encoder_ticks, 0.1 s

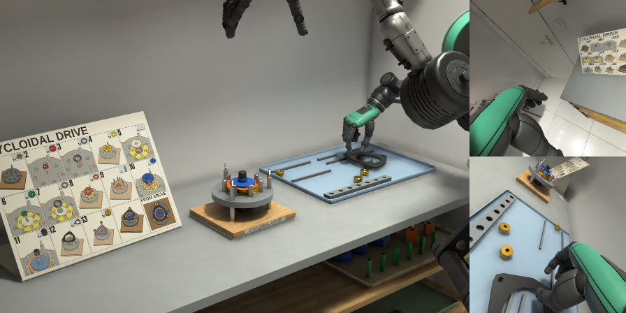R joints -24 46 57 58 91 -82 -91, 206 -684 853, 12 2 -99, 90 41 12, 15, tips 15 25 125, 15 68 125, 6 43 75, -10 40 66, -21 40 59. L joints 98 27 -38 79 52 -115 30, 540 187 1366, 0 1 -100, -100 0 0, 96, tips 15 12 123, 21 -106 124, 4 -106 125, -13 -107 122, -28 -104 102. Torso joints 329. Base. Camera 624 1385 1572, -3 -94 -34, -100 3 0
1771,2575,2694,2714,3086,1113,1016,15,15,25,125,15,68,125,6,43,75,-10,40,66,-21,40,59,3162,2354,1612,2951,2637,739,2392,96,15,12,123,21,-106,124,4,-106,125,-13,-107,122,-28,-104,102,329,0,0,2048

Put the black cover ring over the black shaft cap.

1780,2585,2686,2677,3083,1113,991,15,14,25,124,15,68,125,6,43,75,-11,40,66,-22,40,59,3162,2354,1612,2951,2637,738,2392,96,15,12,123,21,-106,124,4,-106,125,-13,-107,122,-28,-104,102,329,0,0,2048
